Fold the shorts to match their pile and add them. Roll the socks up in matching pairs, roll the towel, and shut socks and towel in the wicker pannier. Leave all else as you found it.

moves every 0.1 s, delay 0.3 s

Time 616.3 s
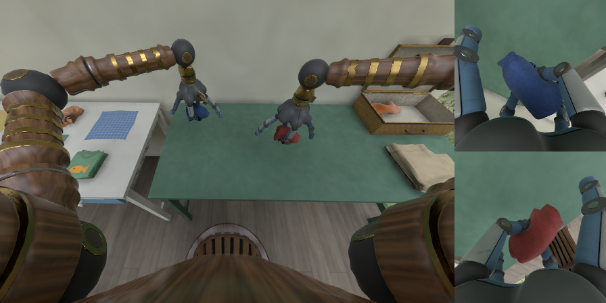C556 R565633363500600500493500400012t500486679i622500674m497517679r379500675e649534309 L461633395500600500493500400021t500520677i621500674m501479676r374500673e376560333 E500556

B500489500
B500489500
B500489499
B500490500
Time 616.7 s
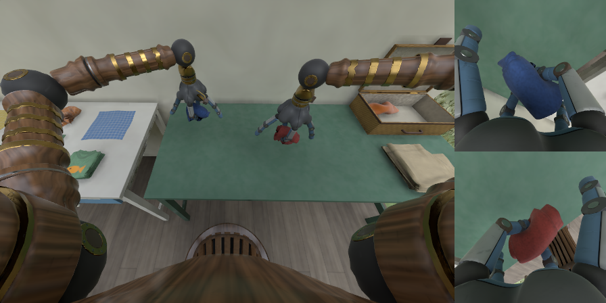C556 R565633363500600500493500400012t500486679i622500674m497517679r379500675e649534308 L461633395500600500493500400021t500520677i621500674m501479676r374500673e376560333 E500556

B500490500
B500490500
B500490500
B500490500
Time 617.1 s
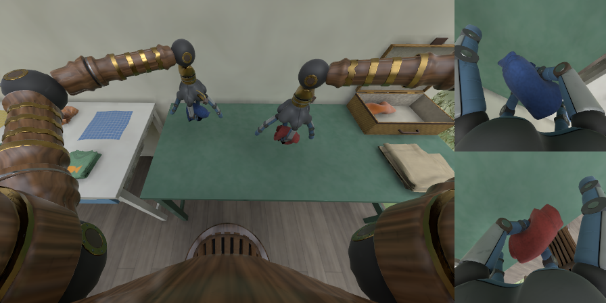C556 R565633363500600500493500400012t500486679i622500674m497517679r379500675e649534308 L461633395500600500493500400021t500520677i621500674m501479676r374500673e376560333 E500556

B500491500
B500491500
B500492500
B500492500
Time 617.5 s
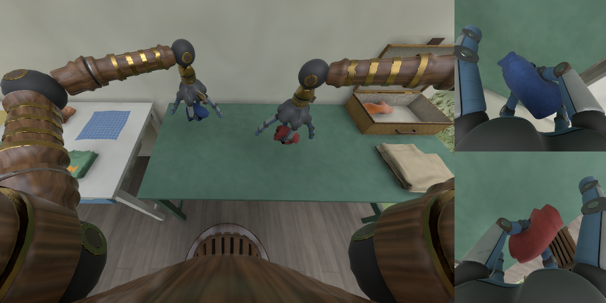C556 R565633363500600500493500400012t500486679i622500674m497517679r379500675e649534309 L461633395500600500493500400021t500520677i621500674m501479676r374500673e376560333 E500556

B500493500
B500493500
B500494500
B500494500
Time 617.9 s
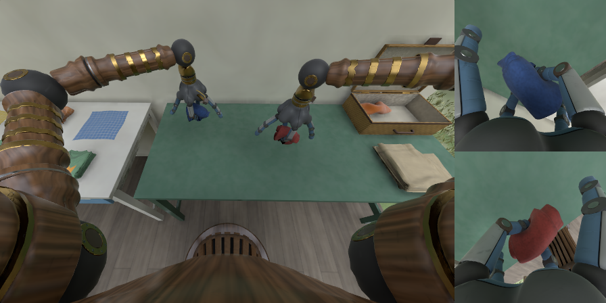C556 R565633363500600500493500400012t500486679i622500674m497517679r379500675e649534308 L461633395500600500493500400021t500520677i621500674m501479676r374500673e376560333 E500556

B500495500
B500495500
B500496500
B500497500
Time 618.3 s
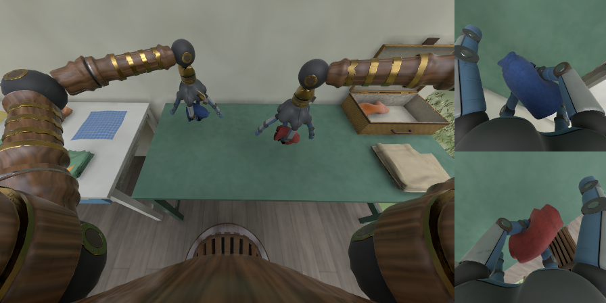C556 R565633363500600500493500400012t500486679i622500674m497517679r379500675e649534308 L461633395500600500493500400021t500520677i621500674m501479676r374500673e376560333 E500556

B500498500
B500498500
hold
B500499500
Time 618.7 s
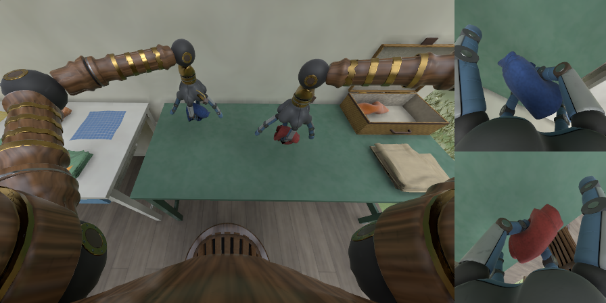C556 R565633363500600500493500400012t500486679i622500674m497517679r379500675e650534308 L461633395500600500493500400021t500520677i621500674m501479676r374500673e376560333 E500556

hold
B500499500
B500498500
B500497500
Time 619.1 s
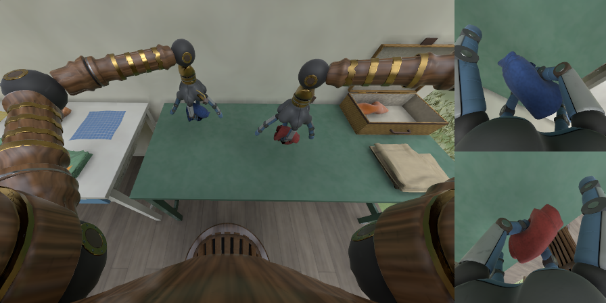C556 R565633363500600500493500400012t500486679i622500674m497517679r379500675e650534308 L461633395500600500493500400021t500520677i621500674m501479676r374500673e376560333 E500556

B500496500
B500496499
B500495500
B500494500
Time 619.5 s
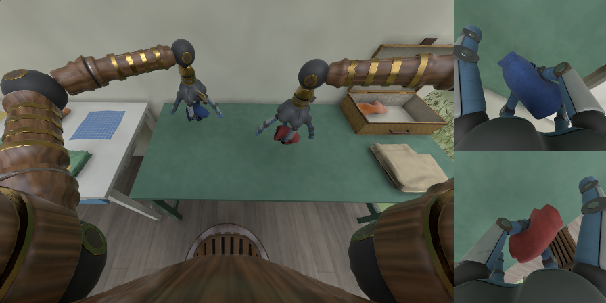C556 R565633363500600500493500400012t500486679i622500674m497517679r379500675e650534308 L461633395500600500493500400021t500520677i621500674m501479676r374500673e377560333 E500556

B500493500
B500492500
B500492500
B500491500
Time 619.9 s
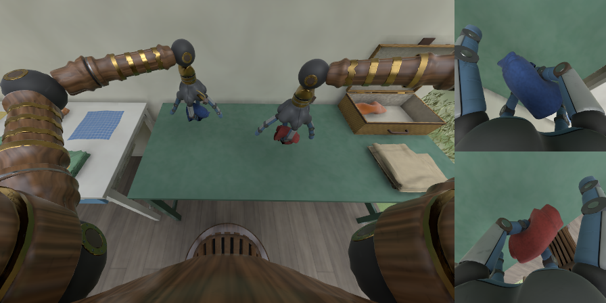C556 R565633363500600500493500400012t500486679i622500674m497517679r379500675e650534309 L461633395500600500493500400021t500520677i621500674m501479676r374500673e376560333 E500556

B500491500
B500490500
B500490500
B500490500
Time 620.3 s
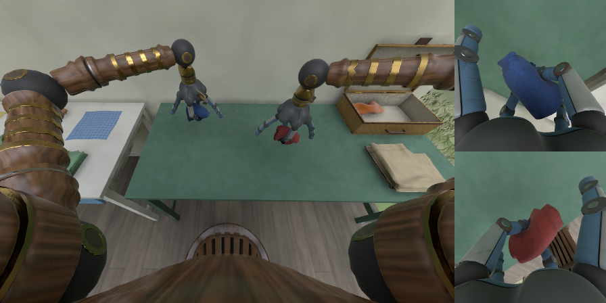C556 R565633363500600500493500400012t500486679i622500674m497517679r379500675e649534308 L461633395500600500493500400021t500520677i621500674m501479676r374500673e376560333 E500556

B500489500
B500489499
B500489500
B500489500
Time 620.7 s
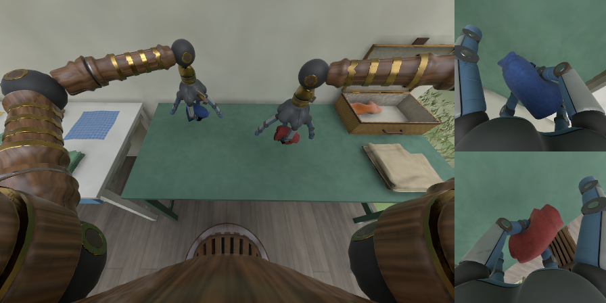C556 R565633363500600500493500400012t500486679i622500674m497517679r379500675e649534309 L461633395500600500493500400021t500520677i621500674m501479676r374500673e376560333 E500556

B500489500
B500490500
B500490500
B500490500
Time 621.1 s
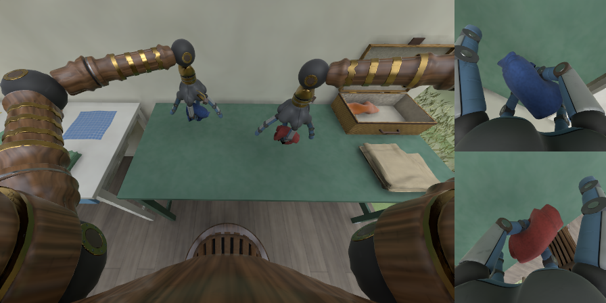C556 R565633363500600500493500400012t500486679i622500674m497517679r379500675e649534309 L461633395500600500493500400021t500520677i621500674m501479676r374500673e376560333 E500556

B500491500
B500491500
B500491500
B500492500
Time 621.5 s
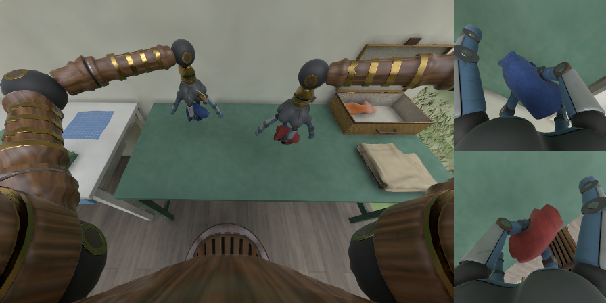C556 R565633363500600500493500400012t500486679i622500674m497517679r379500675e650534308 L461633395500600500493500400021t500520677i621500674m501479676r374500673e377560333 E500556

B500493500
B500494500
B500495500
B500495500
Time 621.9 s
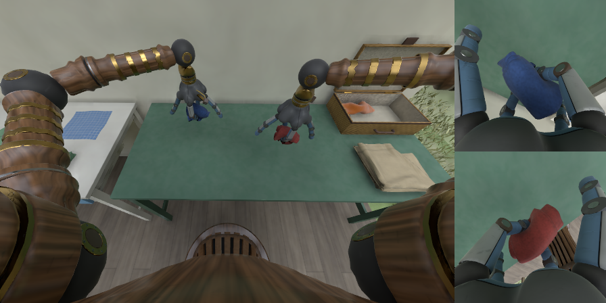C556 R565633363500600500493500400012t500486679i622500674m497517679r379500675e650534308 L461633395500600500493500400021t500520677i621500674m501479676r374500673e376560333 E500556

B500496500
B500497500
B500498499
hold
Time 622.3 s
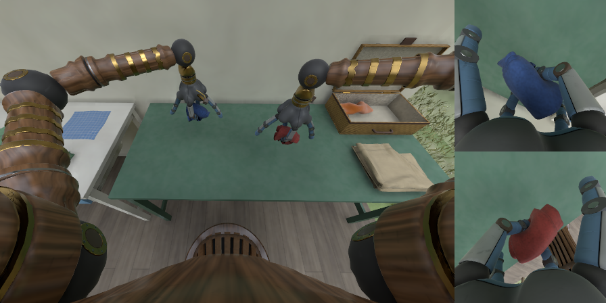C556 R565633363500600500493500400012t500486679i622500674m497517679r379500675e650534308 L461633395500600500493500400021t500520677i621500674m501479676r374500673e376560333 E500556

hold
B500499501
B500498500
B500497500
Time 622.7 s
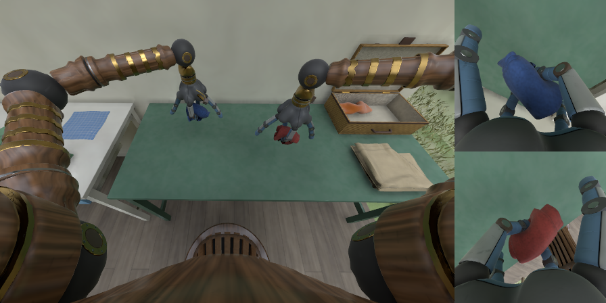C556 R565633363500600500493500400012t500486679i622500674m497517679r379500675e650534308 L461633395500600500493500400021t500520677i621500674m501479676r374500673e376560333 E500556

B500497500
B500496500
B500495500
B500494500
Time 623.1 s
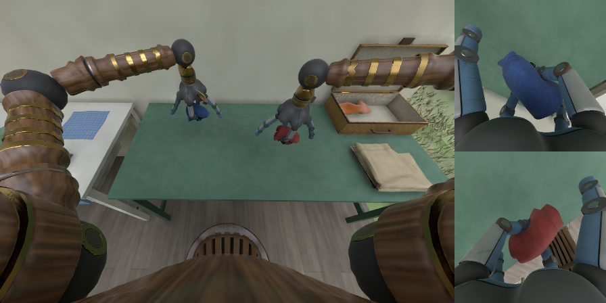C556 R565633363500600500493500400012t500486679i622500674m497517679r379500675e650534308 L461633395500600500493500400021t500520677i621500674m501479676r374500673e376560333 E500556

B500493500
B500492500
B500492500
B500491500
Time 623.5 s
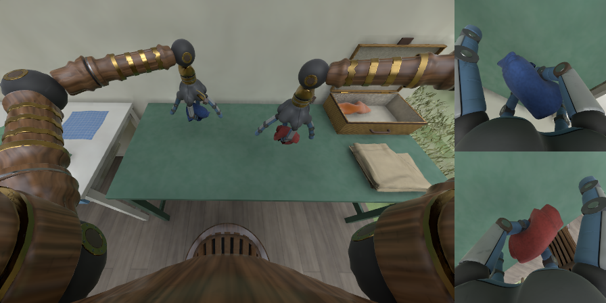C556 R565633363500600500493500400012t500486679i622500674m497517679r379500675e650534309 L461633395500600500493500400021t500520677i621500674m501479676r374500673e376560333 E500556

B500491500
B500490500
B500490500
B500490500
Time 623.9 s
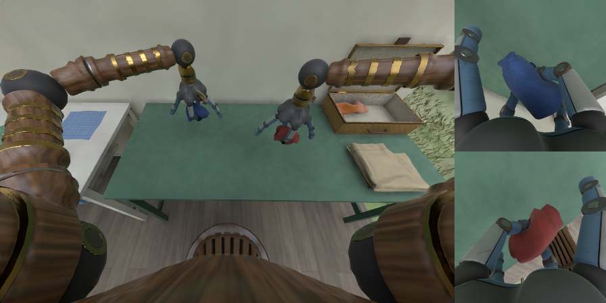C556 R565633363500600500493500400012t500486679i622500674m497517679r379500675e649534308 L461633395500600500493500400021t500520677i621500674m501479676r374500673e376560333 E500556

B500490500
B500489500
B501489500
B501489500
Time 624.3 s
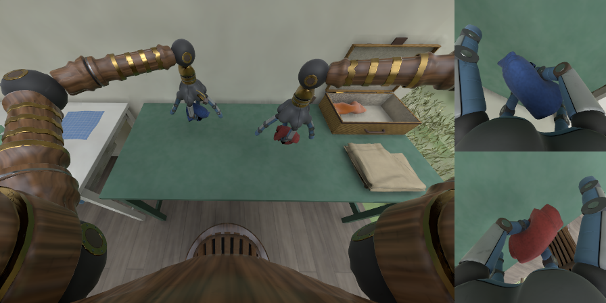C556 R565633363500600500493500400012t500486679i622500674m497517679r379500675e649534309 L461633395500600500493500400021t500520677i621500674m501479676r374500673e376560333 E500556

B500489499
B499490500
L500499498 B500490500
B500490500
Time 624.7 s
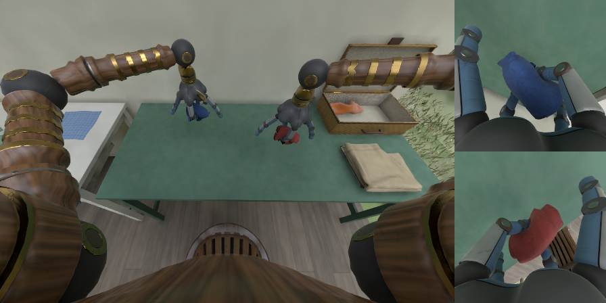C556 R565633363500600500493500400012t500486679i622500674m497517679r379500675e649534308 L461633395500600500493500400021t500520677i621500674m501479676r374500673e376560333 E500556

B500490500
B500491500
B500492500
B500493500
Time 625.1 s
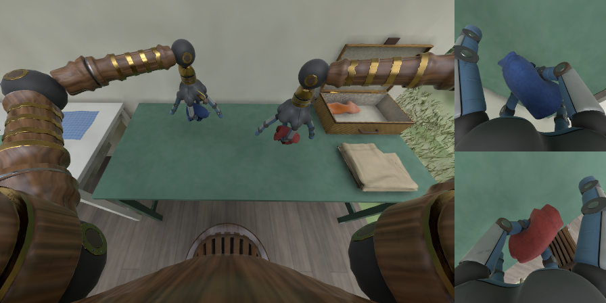C556 R565633363500600500493500400012t500486679i622500674m497517679r379500675e649534309 L461633395500600500493500400021t500520677i621500674m501479676r374500673e376560333 E500556

B500493500
B500493500
B500494500
B500495500
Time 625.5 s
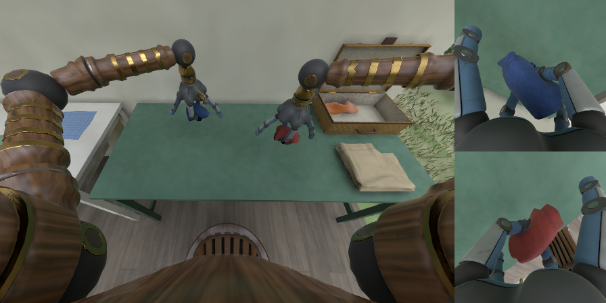C556 R565633363500600500493500400012t500486679i622500674m497517679r379500675e649534308 L461633395500600500493500400021t500520677i621500674m501479676r374500673e376560333 E500556

B500496499
B500497500
hold
B500499500
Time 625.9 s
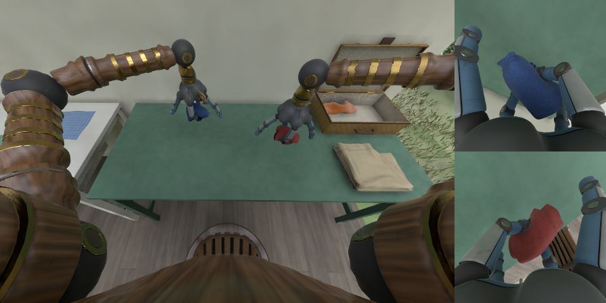C556 R565633363500600500493500400012t500486679i622500674m497517679r379500675e649534308 L461633395500600500493500400021t500520677i621500674m501479676r374500673e376560333 E500556

hold
hold
B500499500
B500498500
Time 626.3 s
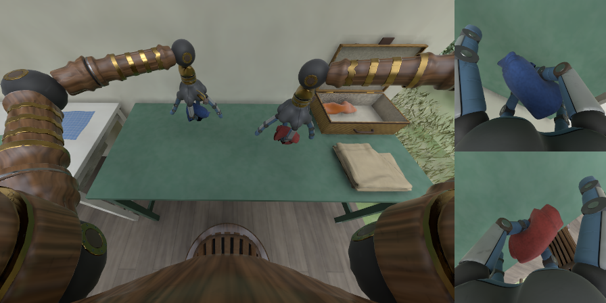C556 R565633363500600500493500400012t500486679i622500674m497517679r379500675e650534309 L461633395500600500493500400021t500520677i621500674m501479676r374500673e377560333 E500556

B500497500
B500497500
B500496500
B500496500
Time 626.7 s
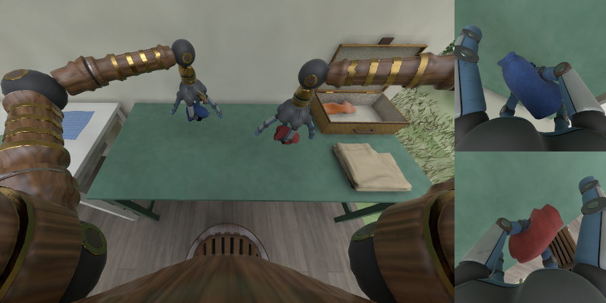C556 R565633363500600500493500400012t500486679i622500674m497517680r379500675e650534308 L461633395500600500493500400021t500520677i621500674m501479676r374500673e377560333 E500556

B500495500
B500494500
B500494500
B500494500
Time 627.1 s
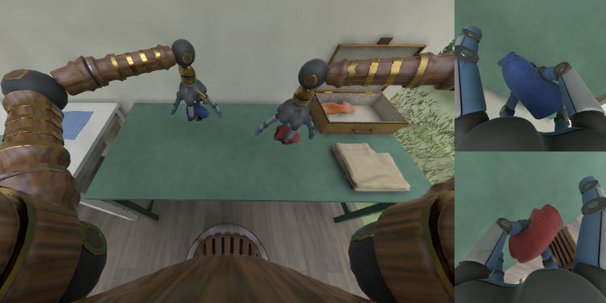C556 R565633363500600500493500400012t500486679i622500674m497517679r379500675e650534308 L461633395500600500493500400021t500520677i621500674m501479676r374500673e376560333 E500556

B500493500
B500492500
B500492500
B500491500
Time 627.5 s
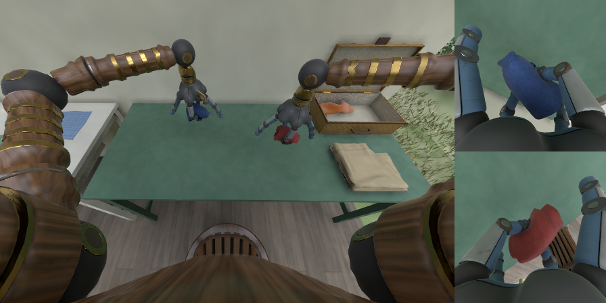C556 R565633363500600500493500400012t500486679i622500674m497517679r379500675e650534308 L461633395500600500493500400021t500520677i621500674m501479676r374500673e376560333 E500556

B500491500
B500491500
B500491500
B500490500
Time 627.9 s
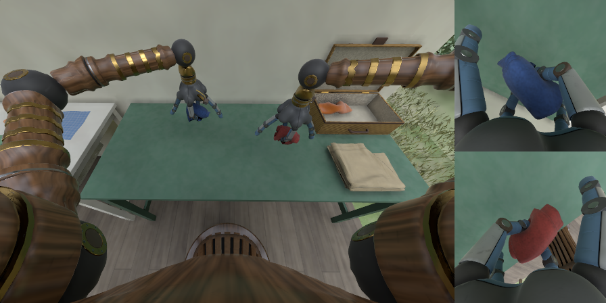C556 R565633363500600500493500400012t500486679i622500674m497517680r379500675e649534308 L461633395500600500493500400021t500520677i621500674m501479676r374500673e376560333 E500556

B500489500
B500489500
B500490500
B500490500
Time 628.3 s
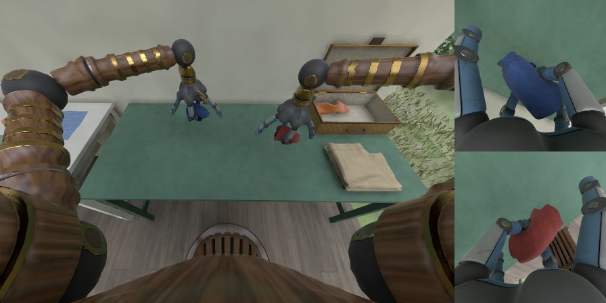C556 R565633363500600500493500400012t500486679i622500674m497517679r379500675e649534308 L461633395500600500493500400021t500520677i621500674m501479676r374500673e376560333 E500556

B500489500
B500489500
B500489499
B500489499
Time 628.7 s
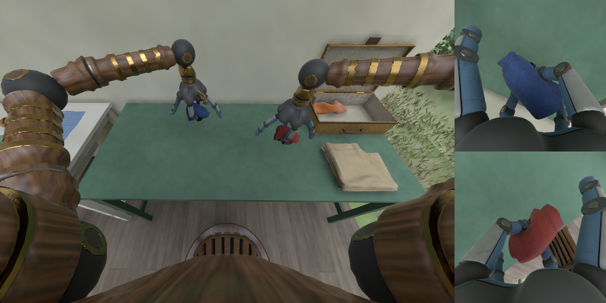C556 R565633363500600500493500400012t500486679i622500674m497517680r379500675e649534308 L461633395500600500493500400021t500520677i621500674m501479676r374500673e376560333 E500556

B500489500
B500489500
B500489500
B500489500
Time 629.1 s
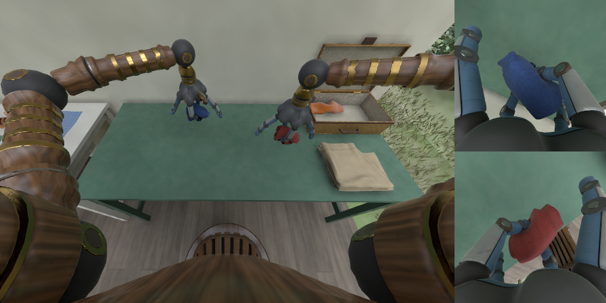C556 R565633363500600500493500400012t500486679i622500674m497517680r379500675e649534308 L461633395500600500493500400021t500520677i621500674m501479676r374500673e376560333 E500556

B500490500
B500490500
B500490500
B500490500
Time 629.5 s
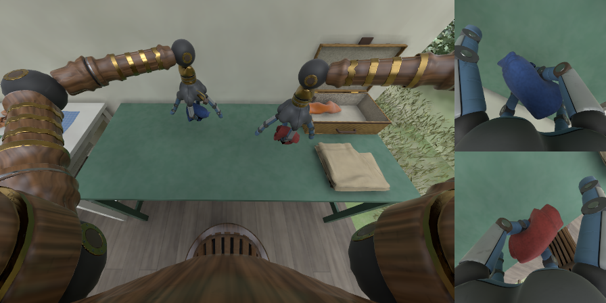C556 R565633363500600500493500400012t500486679i622500674m497517680r379500675e649534308 L461633395500600500493500400021t500520677i621500674m501479676r374500673e376560333 E500556

B500491500
B500491500
B500492500
B500492500
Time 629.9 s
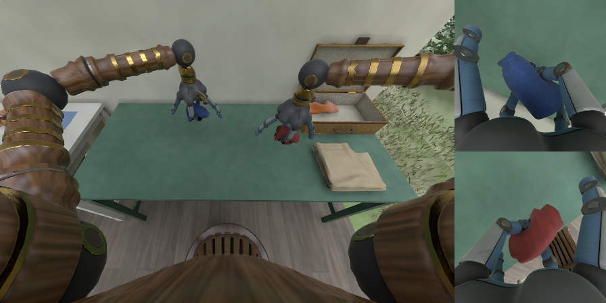C556 R565633363500600500493500400012t500486679i622500674m497517680r379500675e649534308 L461633395500600500493500400021t500520677i621500674m501479676r374500673e376560333 E500556

B500493500
B500493500
B500494500
B500494500
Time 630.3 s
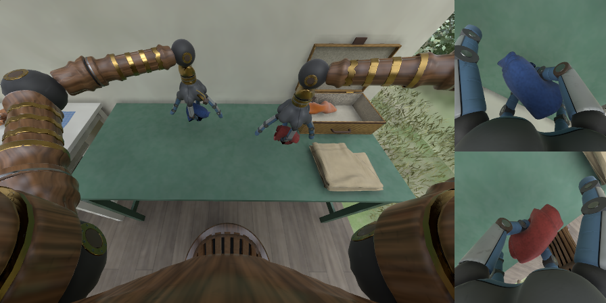C556 R565633363500600500493500400012t500486679i622500674m497517680r379500675e649534308 L461633395500600500493500400021t500520677i621500674m501479676r374500673e376560333 E500556

B500494500
B500495500
B500496500
B500497500
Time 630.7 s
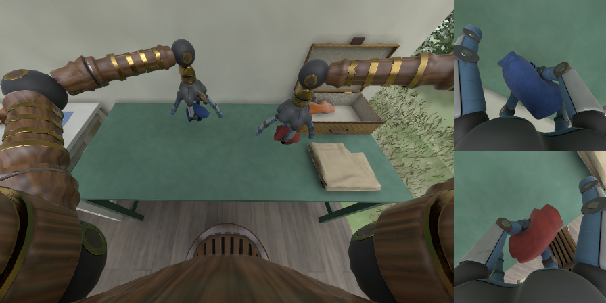C556 R565633363500600500493500400012t500486679i622500674m497517680r379500675e650534308 L461633395500600500493500400021t500520677i621500674m501479676r374500673e376560333 E500556

B500497500
hold
B500498500
hold
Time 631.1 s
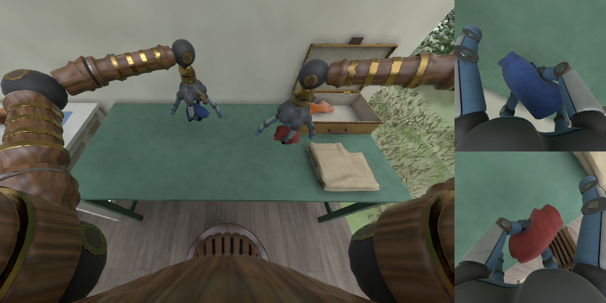C556 R565633363500600500493500400012t500486679i622500674m497517680r379500675e650534308 L461633395500600500493500400021t500520677i621500674m501479676r374500673e376560333 E500556

hold
hold
B500499500
B500497500
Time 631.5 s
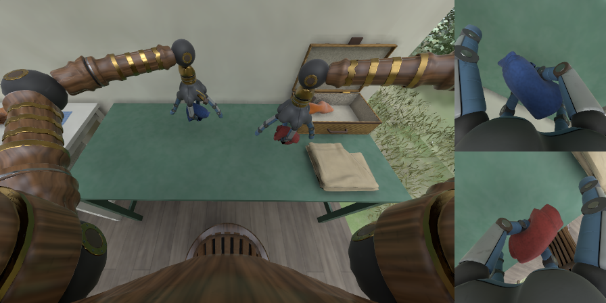C556 R565633363500600500493500400012t500486679i622500674m497517680r379500675e650534308 L461633395500600500493500400021t500520677i621500674m501479676r374500673e377560333 E500556

B500496500
B500496500
B500495500
B500494500
